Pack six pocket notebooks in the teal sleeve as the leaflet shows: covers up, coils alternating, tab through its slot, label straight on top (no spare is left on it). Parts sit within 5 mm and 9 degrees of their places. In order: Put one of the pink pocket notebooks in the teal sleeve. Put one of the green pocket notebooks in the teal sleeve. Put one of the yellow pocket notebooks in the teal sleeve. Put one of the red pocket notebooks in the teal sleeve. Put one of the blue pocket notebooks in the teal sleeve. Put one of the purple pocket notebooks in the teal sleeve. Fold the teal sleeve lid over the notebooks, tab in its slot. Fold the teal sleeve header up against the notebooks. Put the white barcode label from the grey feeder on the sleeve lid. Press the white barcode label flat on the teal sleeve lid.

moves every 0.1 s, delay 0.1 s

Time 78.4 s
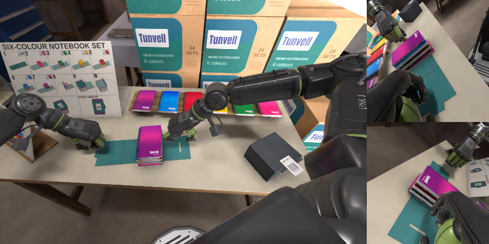C548 R502625331500600500400500493025t516519606i517574607m506544574r490540566l478539560e595552321 L426624324500600500400500493010t516481606i521453592m506457574r490460566l479461560e389573253

Ri503495503 Li499505494
Li500505495
Ri503490496 Li500505496
Ri503490496 Li500505496
Ri502491495 Li499504495
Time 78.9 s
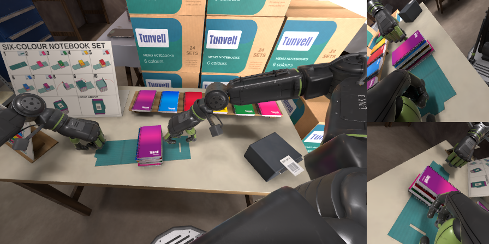C548 R502625331500600500400500493020t516519606i520565607m506544574r490540566l478539560e595552321 L426624324500600500400500493006t516481606i520461583m506457574r490460566l479461560e389573253

Ri501491495 Li499504495
Ri500492494 Li499503496
Ri500492494
Ri499493493 Li500501499
Ri499493493
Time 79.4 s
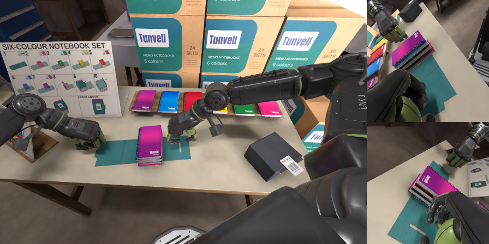C548 R502625331500600500400500493013t516519606i522551598m506544574r490540566l478539560e595552321 L426624324500600500400500493004t516481606i519466576m506457574r490460566l479461560e389573253

Ri498494493
Ri498495493
Ri500495493
R500501499i500495493 L500500499
R501508499i500495494 L501508499
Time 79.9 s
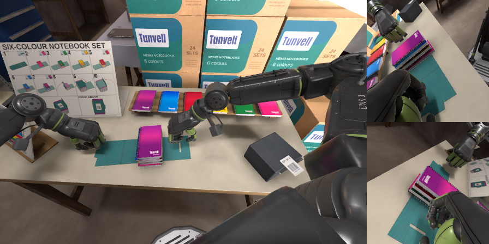C548 R502625331500600500400500493009t516519606i520542586m506544574r490540566l478539560e595552321 L426624324500600500400500493004t516481606i519467576m506457574r490460566l479461560e389573253

R501515500500500499500i500495495 L503515499
R500516500i500496495 L503516499
R500513499i500496495 L501513499
R500510499 L500511499
R500509499i500498498 L500509499
